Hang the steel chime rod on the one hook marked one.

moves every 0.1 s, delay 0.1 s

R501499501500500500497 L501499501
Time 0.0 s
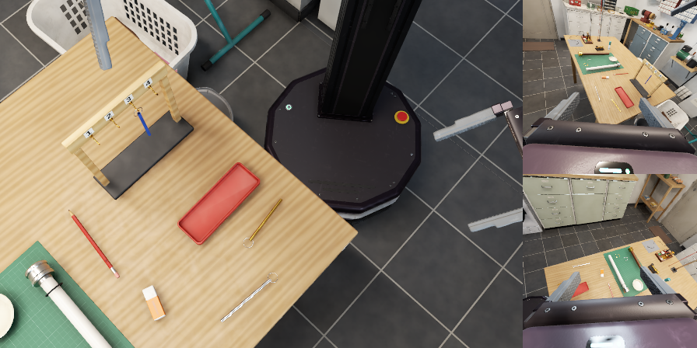C569 R443615320512566426412473461110e454558446 L559648302414548482472486595110e665644364

R503503500500502499500
R507509497499504497492
R511516494499508494500
R513523492499511491494
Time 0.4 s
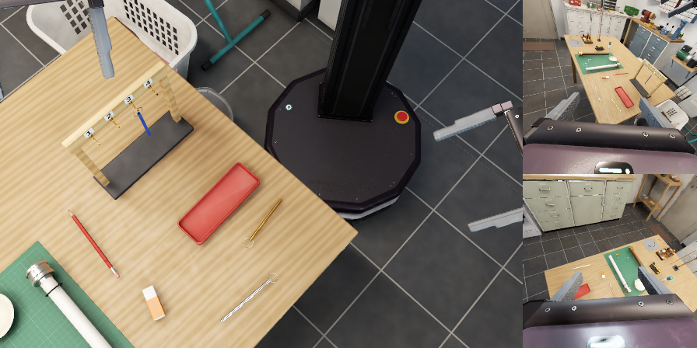C569 R445619318511565425408478467102e452559445 L559648302414548482472486595110e665644364

R516527490499513490500
R517530489500514490494
R518532488501514490500
R518533488501515490494
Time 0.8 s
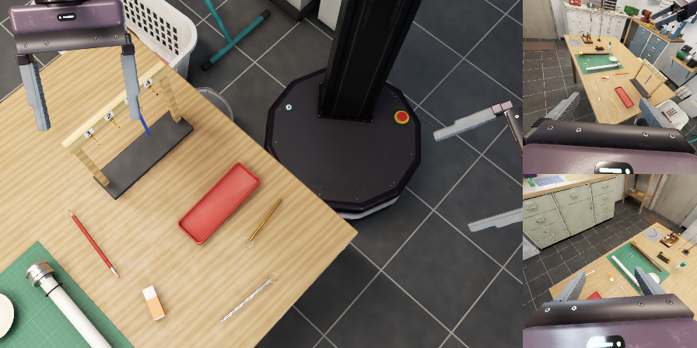C569 R451631313506564423402491485090e448564441 L559648302414548482472486595110e665644364

R518533489502515491500
R519534489503515492493
R520534488503516492500
R520535488503516493493
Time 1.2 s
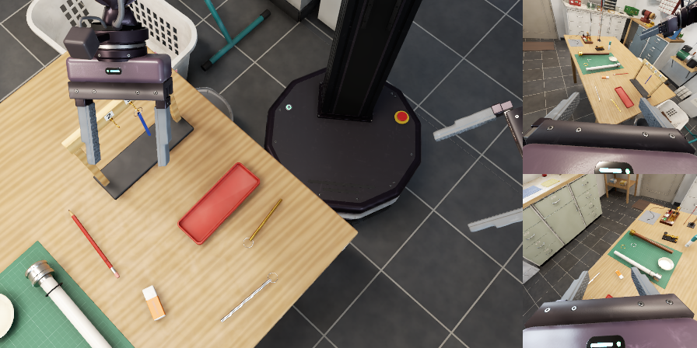C569 R460649306496566425401507512077e438578426 L559648302414548482472486595110e665644364

R519537488504516494500
R519538488505516495493
R520538487505516495500
R521539487505517496492
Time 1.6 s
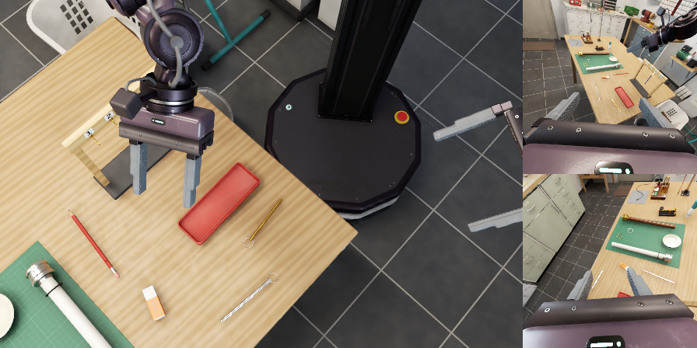C569 R468666300484572433408514537063e435602409 L559648302414548482472486595110e665644364

R522541487505517498500
R522541487505516499491e525550454
R522541487505515500500
R522541487505515501492
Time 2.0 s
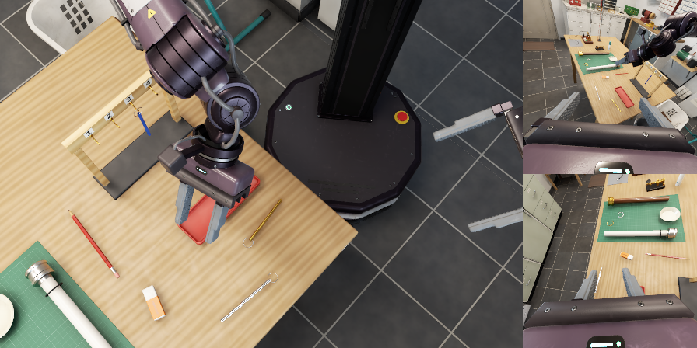C569 R477685293471578444420513559046e444624390 L559648302414548482472486595110e665644364

R522542488504514502500
R521542488504512503491
R520542488503511504500
R520542488501509505495
